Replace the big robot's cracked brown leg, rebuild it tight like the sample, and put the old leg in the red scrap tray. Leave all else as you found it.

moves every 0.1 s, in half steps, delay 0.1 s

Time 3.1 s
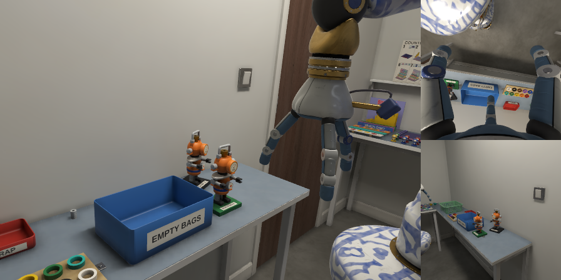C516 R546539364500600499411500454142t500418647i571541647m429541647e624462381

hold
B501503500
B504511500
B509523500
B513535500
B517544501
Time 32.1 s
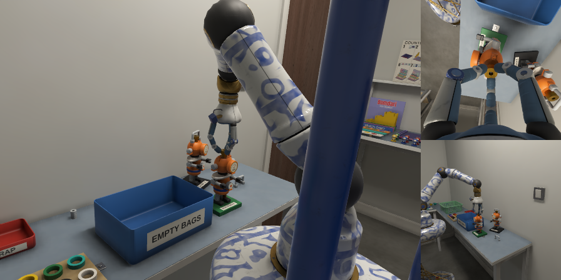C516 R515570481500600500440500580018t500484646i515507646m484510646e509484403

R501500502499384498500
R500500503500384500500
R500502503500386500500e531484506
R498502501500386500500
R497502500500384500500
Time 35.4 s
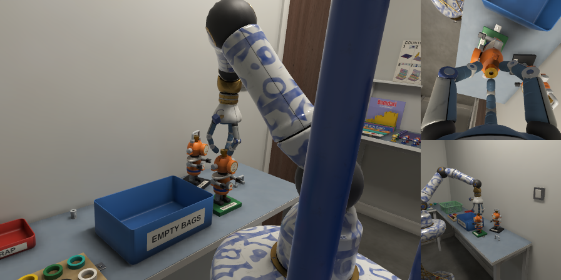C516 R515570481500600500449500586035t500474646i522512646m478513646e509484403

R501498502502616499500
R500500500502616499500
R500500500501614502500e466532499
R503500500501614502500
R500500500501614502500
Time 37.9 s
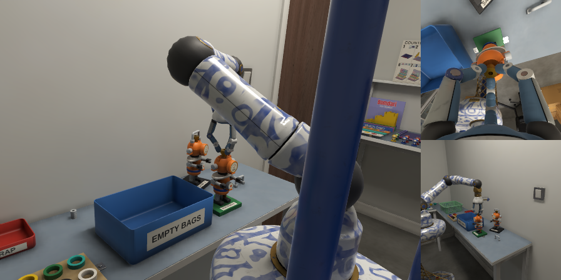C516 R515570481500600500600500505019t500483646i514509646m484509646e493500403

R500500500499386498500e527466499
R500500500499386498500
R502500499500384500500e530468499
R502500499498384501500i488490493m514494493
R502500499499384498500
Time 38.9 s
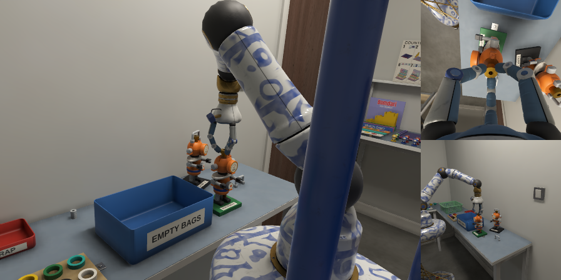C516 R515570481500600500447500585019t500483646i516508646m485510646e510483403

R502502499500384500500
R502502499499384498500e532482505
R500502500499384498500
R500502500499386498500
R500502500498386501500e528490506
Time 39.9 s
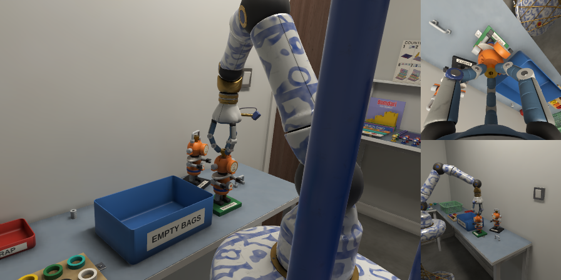C516 R516570481500600500453500412019t500483646i516508646m485510646e526476406

R500502500500474500500
hold
hold
Rt500509496i490492495m510494495
R500502500500500500500t500503499i496497499m503498499
Rt500499500i501500500m499500500
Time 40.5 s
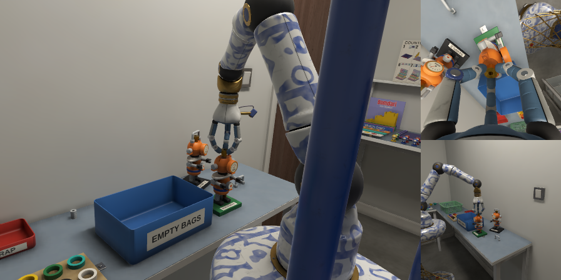C516 R516570481500600500482500402019t500483646i516508646m485510646e528475407

R500502500500510500500t500499500i501501500m499501500
R500502500500550500500t500498500i502501500m499501500
R500502500500590500500t500498500i502501500m498501500
R500500500500612500500t500495500i505503500m496502500e472508494
R500500500500616500500t500495500m496502500
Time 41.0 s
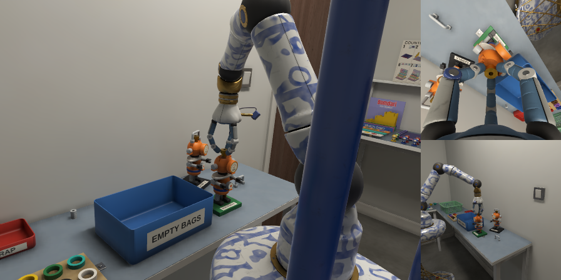C516 R516570481500600500443500418025t500480646i518510647m482511646e526476406

R500500500500616500500
R500500500501616502500e469512494
R500500500501614502500m499500500
R500500500500614500500
R500500500500616500500e465518495
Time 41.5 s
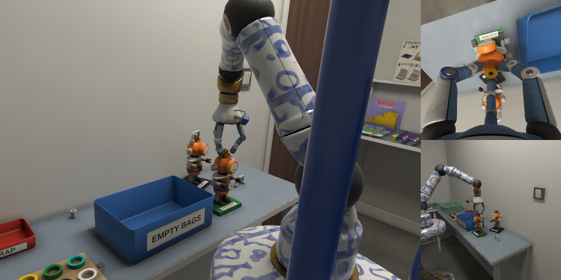C516 R515570481499600500400499508034t500475646i522512647m479513646e518478405

R500498500502616499500
R499498498500616500500
R500500500501616502500e463524496
R501500502500614500500
R500500500500614500500
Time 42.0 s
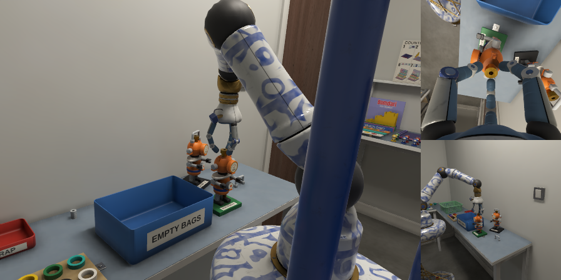C516 R515570481500600500457500590034t500475646i522512647m478513646e509483403

R500500500500616500500e463530496
R502500499503616500500
R500500500503614500500e465534498
R501498502501614502500
R500498500500616500500
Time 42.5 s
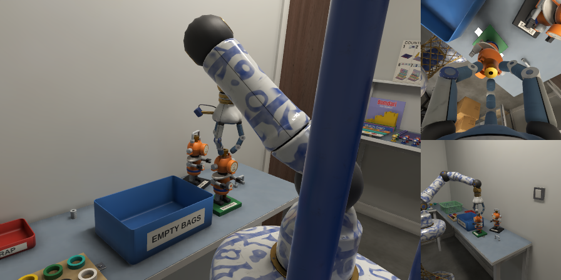C516 R515570481500600500556500583034t500475646i522512647m478513646e500491402

R500500500500616500500e468536502
R500500500501616502500
R498500501501614502500t500503500i497499500m502499500e473538504
R500500500500614500500t500505500i495498500m504498500
R500500500500614500500
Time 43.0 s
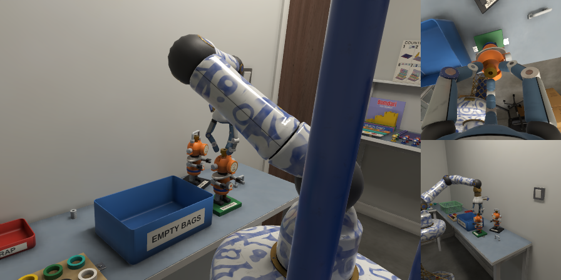C516 R515570481500600500600500503034t500475646i522512647m478513646e492500403

R500500500501616502500t500505500i495497500m504497500e478538505
R500500500501616502500t500505500i495497500m504497500
R500500500500616500500t500505500i495497500m504497500
R500500500500608500500t500501500i498499499m501500500e487530506
R500500500500568500500t500504498i492497496m506496497
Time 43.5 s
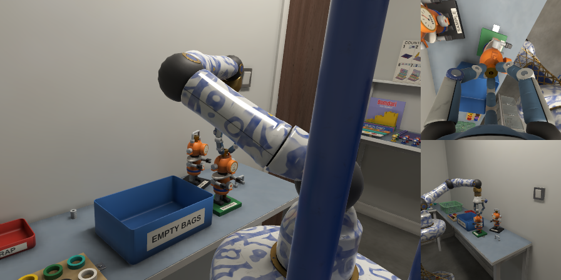C516 R515570481500600500544500410022t500482647i517509648m483510647e488509405

R499500498500520500500t500509495i486494492m512492493
R500500500500458500500t500512494i482492490m515490491
R500498500500412500500m514490492e511476494
R500498500500388500500
R499498498499382498500t500510495i485491492m515492492e515468493
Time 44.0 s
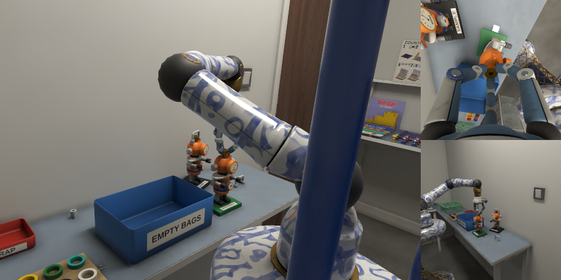C516 R516570481500600500562500421019t500483646i515509646m484509646e487510405

R499498498499384498500
R499498498499384498500e519466495
R502498499500384500500
R502498499500384500500e525464496
R502498499500384500500
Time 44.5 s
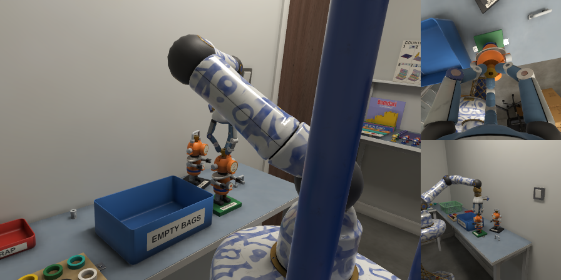C516 R515570481500600500599500515019t500483646i515509646m484508646e492501403

R502500499499384498500e527466499
R502500499499384498500
R502500499499386498500e531468501
R502500499497386500500
R502500499497384500500e532470502
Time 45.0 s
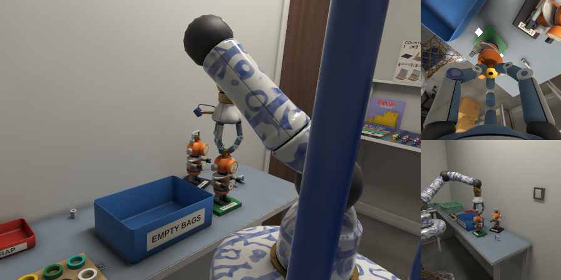C516 R515570481500600500546500589019t500483646i515508646m484508646e500491402

R503500500500384500500
R503500500500384500500e532474502
R501500502500384500500
R501500502499384498500
R501500502499386498500t500511495m515494492e533478506
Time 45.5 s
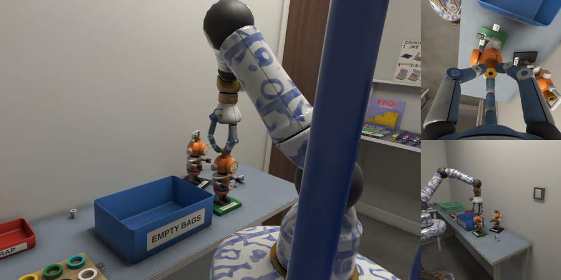C516 R515570481500600500438500578019t500483646i515508646m484508646e509484403

R501500502497386500500
R501500502498384501500e531484506
R501502502500384500500
R500502500500384500500
R498500501500384500500
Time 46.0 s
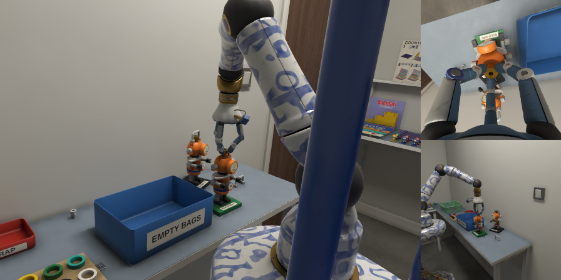C516 R516570481500600500401500486019t500483646i516508646m484509646e518479404

R498502501499386498500e525492506
R498502501499386498500
R498502501498384501500
R500502500498392501500e522492505
R499502498500432500500
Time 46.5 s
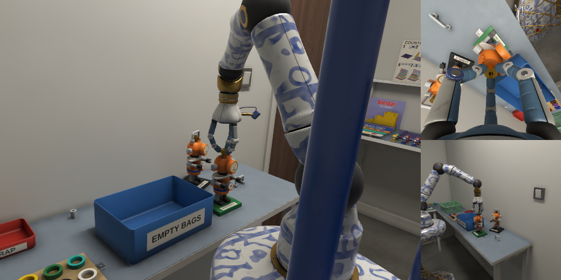C516 R516570481500600500462500408019t500483646i516508646m484509646e526476406

R497502500500474500500
hold
R499502498500500500500
hold
Rt500508497i489494495m512495495
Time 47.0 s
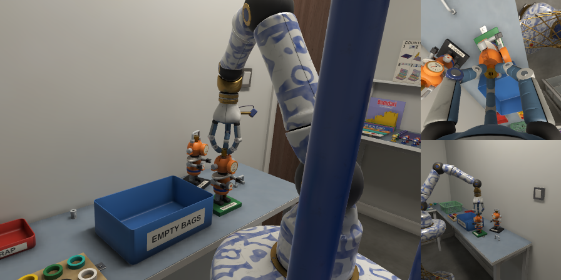C516 R516570481500600500482500402019t500483646i515508646m484509646e527475407

Rt500503499i496498499m504498499
Rt500499500i501500500m499500500
Rt500499500i501501500m499501500
R497502500500508500500t500498500i501501500m499501500
R499502498500544500500t500498500i502501500m498501500
R500500500500582500500t500495500i505503500m496503500
R500500500500602500500t500495500e475508494
R500500500501606502500t500496500
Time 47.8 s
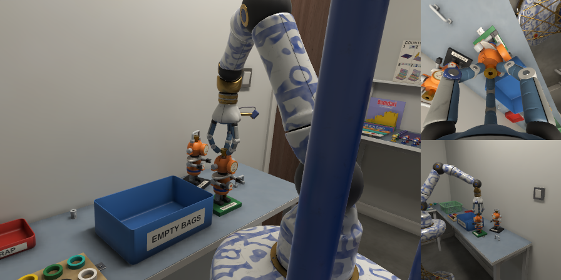C516 R515570481500600500454500411027t500479646i519510647m481510646e526476406

R500498500501606502500
R502498499500606500500i500501500e472512494
R500500500500606500500
R500500500500606500500m499500500
R503500500500606500500e468514495
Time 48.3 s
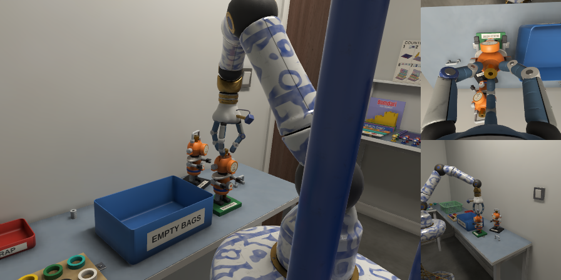C516 R515570481500600500403500477034t500475646i522512647m479513646e519478404

R501500502500606500500
R497500500500606500500
R500498500502606499500e467520494
R502498499503606500500
R500500500501604502500e465524495
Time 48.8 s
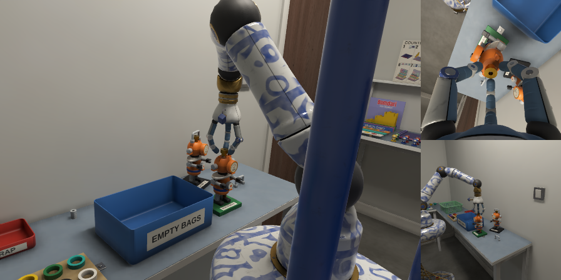C516 R515570481500600500432500573035t500475646i522513647m478513646e511482403

R501500502501604502500
R500500500500606500500
R500500497500606500500e468528498
R500500500500606500500t500503500i497498499m502499500
R500500500500606500500t500505500i495497499m504498500
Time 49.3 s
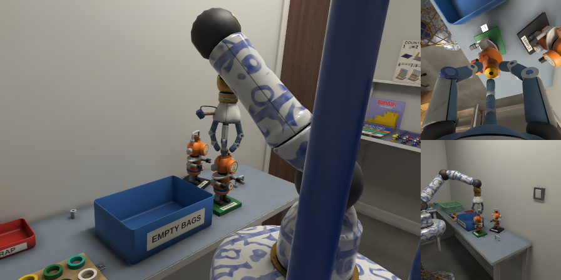C516 R515570481500600500521500598035t500475646i522513647m478513646e502489402

R500500500501606502500i495497500e469532499
R502498499503606500500t500505500i496498500m504498500
R500500500502604499500t500505500i496498500m504498500
R500500500500604500500t500505500i499500500m504498500e475534504
R502500499501598502500t500501500m504498500
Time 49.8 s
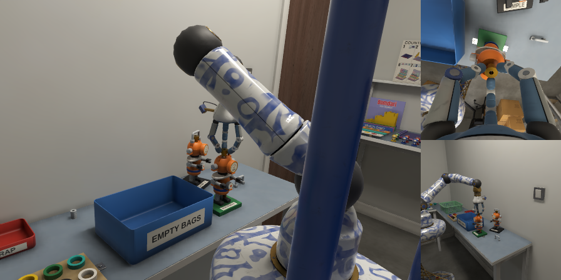C516 R515570481500600500588500548024t500481647i518510647m482510646e495497402

R503500500501564502500t500503499i495498498m503498499
R503500500500518500500t500508496i489494495m507495496
R501500502499462498500t500511494i485491492m511494493e506492501
R501498502499416498500t500512494i485491492m512494493
R503498500500396500500t500510495i487491493m511496494e523470497
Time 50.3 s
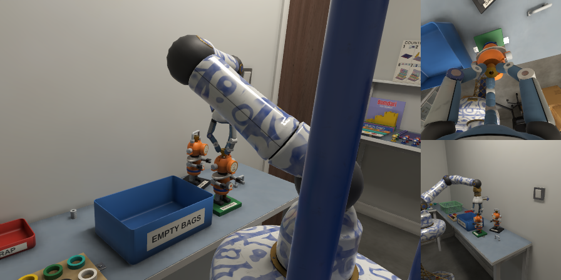C516 R515570481500600500600500505019t500483646i516510646m485508646e492500403

R503498500500392500500t500511495i487490493m513496494
R500498500499392498500t500512494i487490492
R500496500497392500500e528468500
R500496500498392501500i487489492
R500498500500392500500m514496494
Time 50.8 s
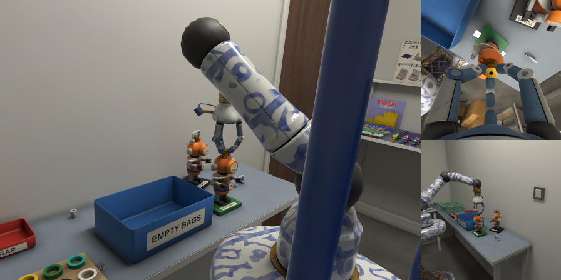C516 R515570481500600500553500585019t500483646i515510646m485507646e499492402

R500496500500392500500e531472501
R500496500499392498500
R500498500499392498500
R500496500498392501500e534476504
R500496500498392501500
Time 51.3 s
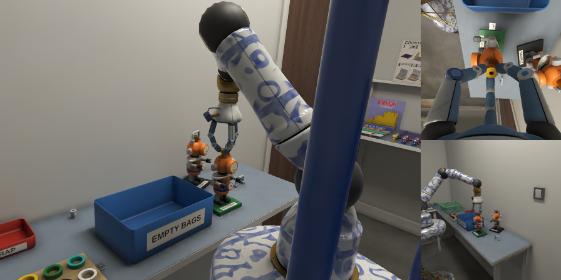C516 R516570481500600500460500592019t500483646i516509646m485508646e508484403

R499498498500392500500
R499496498500392500500e531482503
R499496498499392498500
R499496498499392498500
R500496497499392498500i487488492m514497493
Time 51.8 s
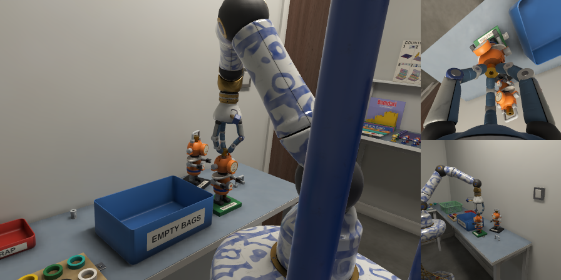C516 R516569481500600500402500518019t500483646i516509646m485508646e516479404

R500496497498392501500e527488504
R500496497498392501500
R500496497499392498500
R500498497499392498500
R500500497499392498500e521494504
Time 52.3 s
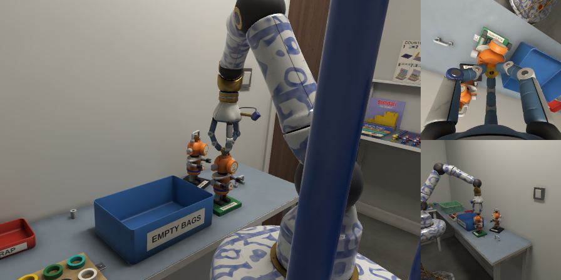C516 R516569481500600500430500428019t500483646i517508647m486509645e524476406

R500500497500398500500
R500500497500434500500t500511495m511495494
hold
hold
hold
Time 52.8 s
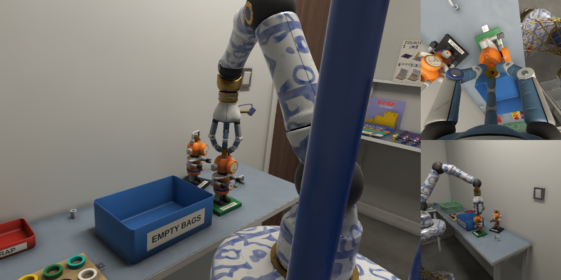C516 R515569481500600501491501400019t500483646i517508647m487509645e528475406

R502498499498500501500t500506498i492495496m505498498
Rt500501500i499500500m501500500
R502500499t500499500i501500500m499501500
R502500499499508498500t500499500i501500500m499501500
R502500499500542500500t500498499i502501499m498501499
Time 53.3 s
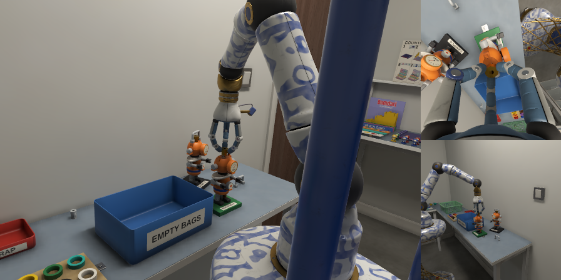C516 R515569481499600500491500400021t500482647i519509647m485509646e528475406

R500500500500578500500t500498499m498502499
R500500500502598499500t500494499i504503499m495503500e474506493
R500500500502602499500t500495500i503503500m494503501
R500500500500602500500
R500500500501602502500m498501501e473512496
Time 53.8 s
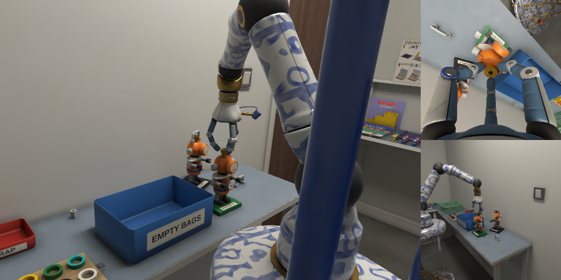C516 R515569481500600500433500426032t500476646i522511646m480512645e524476405

R500500500501602502500i500501500
R499502498500602500500
R503500500500602500500e469514497
R501500502500600500500t500502500i498499500m501499500
R500500500500600500500t500504500i496498500m503498500
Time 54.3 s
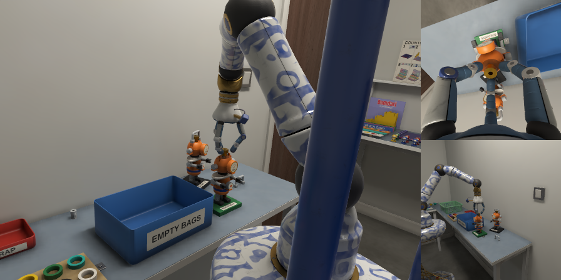C516 R516569481500600500400500510035t500475646i522513646m478513646e517479404

R500502500500602500500
R500502500502602499500t500504500i496498500m503498500e465520495
R500500500502602499500t500504500i496498500m503498500
R500500500500602500500t500504500i496498500m503498500e466524496
R500500500501594502500t500504500i496498500m504498500
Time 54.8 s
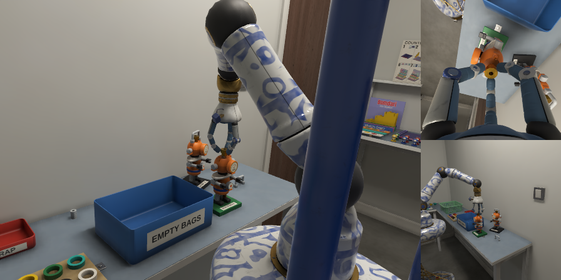C516 R515569481500600500447500585025t500480646i517510646m481511646e509483403

R500500500501560502500t500502500i500499500m501499500
R500500500500518500500t500503498i494497497m505497498
R501500502500462500500t500508496i489494494m510494495e507494502
R500500500500420500500t500510495i486493492m512493493
R502498499500400500500i487492493m513494494
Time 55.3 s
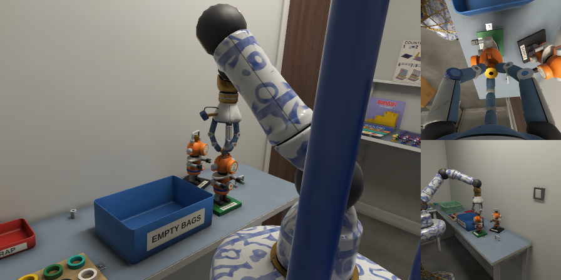C516 R515570481500600500479500598020t500482646i516509646m483508646e506486403

R500498500499398498500t500508496i490491494m512498494e532480505
R500498500499398498500t500506498i493489496m512501496
R500496500500396500500t500508497i494485495m514502495e529484505
R503496500498396501500t500510496i494484494m515501495
R500498500499396498500t500508496i493486494m513502495
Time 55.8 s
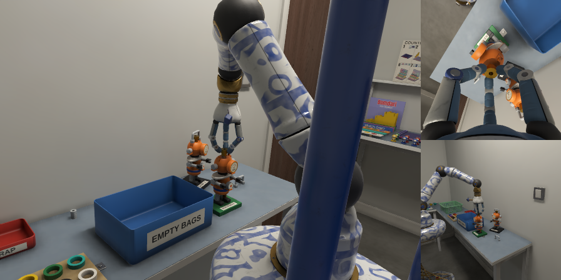C516 R516569481500600500410500543019t500483646i513512646m483506645e514480403

R499498498500398500500t500507497i494485494m513505496
R499498498500396500500t500508496i494482493m515505495e525488503
R500498500500396500500t500511495i493483493m515500494
R500498500499396498500t500511495i490486492m516499493
R503498500500398500500m511495495
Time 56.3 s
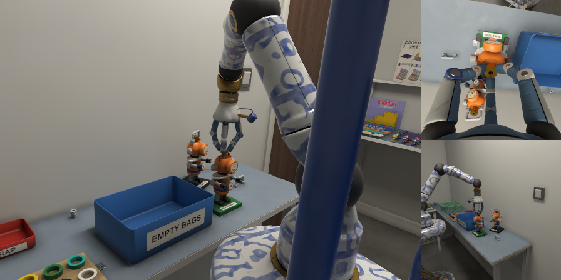C516 R515569481500600500411500454019t500482646i514509646m487511645e522477405

R500498500500398500500i489491493m512493494e521492504
R497498500500396500500i489495494
R497500500499402498500i489492494m517495493
R500500500500438500500i489490493m515497493
R499500498498476501500
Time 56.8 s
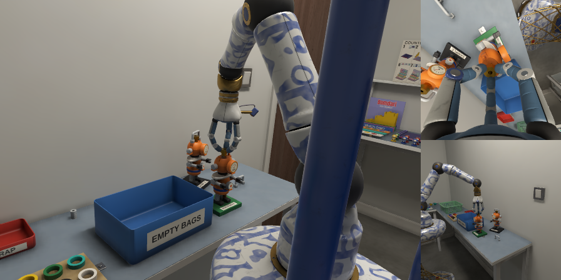C516 R516568481500600500482500402019t500483646i514508646m484509646e528475406

R499502498t500508496i492494496m513496494
Rt500502499i494501498m503496498
R499506498500500500500i494500498
Rt500497501i497502500m500498500
Rt500492502i504506501m494502501
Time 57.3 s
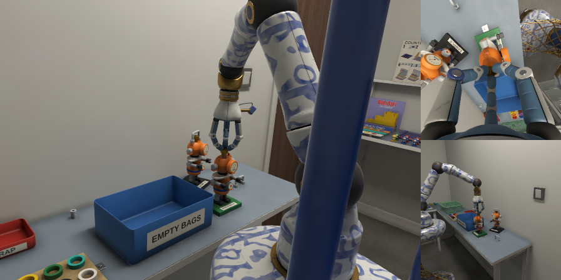C516 R516568481500600500493500400012t500487644i514503644m488509644e529474406

Rt500488503i508509503m491504503
R498506501500510500500t500487503i509509503m490505503
R500506500500548500500t500487503i507507502
R502502499500588500500t500495501i503503501e475508497
R502500499500610500500t500500501i501501500m499500500
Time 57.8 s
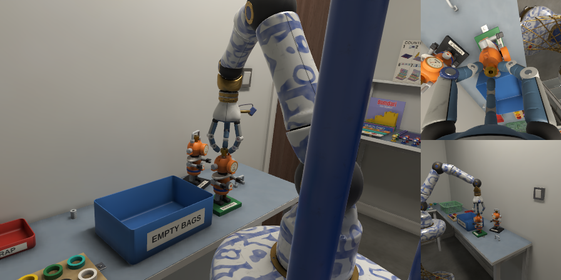C516 R515569481500600501480500402034t500474647i522512647m479513647e528475406

R498500501500614500500t500502500
R501500502500614500500
R500500500500614500500e469512494
R500500500500614500500
R500502500500614500500
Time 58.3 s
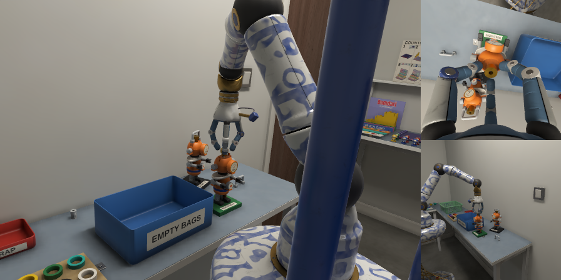C516 R516569481500600500406500465035t500474647i522513647m478513647e521477405

R500500500503614500500e465516492
R500500500503614500500
R499500498500614500500
R503500500500614500500e465522498
R500500500500614500500
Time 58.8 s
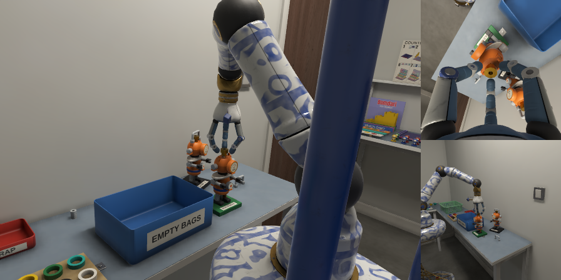C516 R515569481500600500422500562035t500474647i522513647m478513647e513481403

R499502498501614502500e462528497
R500502500501614502500
R501500502500614500500t500504500i497499500m502499500
R500500500500612500500t500506500i495497500m504498500e464532500
R500500500500612500500t500506500m504498500
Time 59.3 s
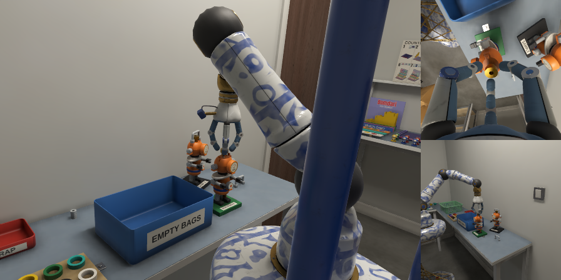C516 R515569481500600500513500599035t500475647i522513647m478512647e503488402

R500500500503614500500t500506500i495497500m504498500
R500500500503614500500t500506500i495497500m504497500e467536501
R500500500500614500500t500501500i495497500m504497500
R500502500500606500500t500500499i499500499m504497500
R502502499500568500500t500505498i494498497m504497498
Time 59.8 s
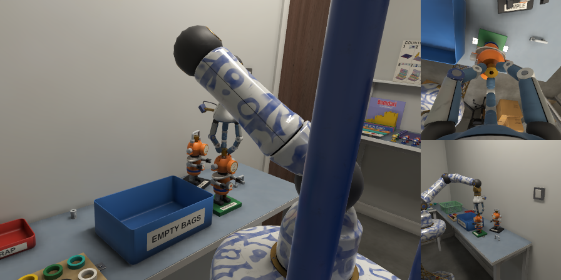C516 R515569481500600500592500540022t500482647i518509648m483510647e495497402

R502500499500520500500t500510496i488495494m509494495
R500500500500460500500t500514494i485492492m512492492e507490499
R500500500500412500500t500511496i487493494m510493494
R502498499500388500500i488492494m511493494e526468497
R502498499499386498500t500511495i487490493m512492493
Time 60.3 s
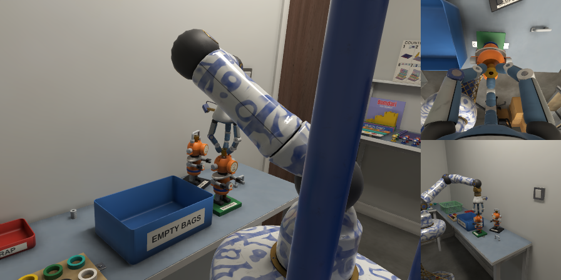C516 R515570481500600500591500540019t500483647i515510647m484509646e495497402

R500498500499386498500t500513494i486490492m514491492
R500498500497386500500i485489492e532466502
R503498500498386501500
R500500500500386500500e532472502
R502498499500386500500
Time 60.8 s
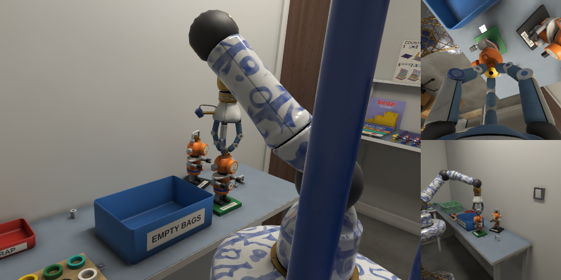C516 R515569481500600500512500599019t500483647i516509647m485509646e503488402

R500498500499386498500
R501498502499386498500e534476504
R500498500500386500500
R500498500500386500500e532480505
R502498499497386500500
